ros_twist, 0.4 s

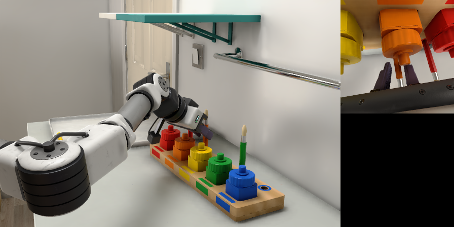R 843 35 89, 74 29 -61, -37 93 -1, 27. Base. Camera 414 -840 402, 35 90 -26, 93 -36 1

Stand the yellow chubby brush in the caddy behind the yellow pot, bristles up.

twist: {linear: {x: -0.004, y: -0.001, z: 0.006}, angular: {x: 0.00, y: 0.00, z: 0.00}}
gripper: {position: 0.027}
cmd_vel: {linear: {x: 0.000, y: 0.000}, angular: {z: 0.000}}
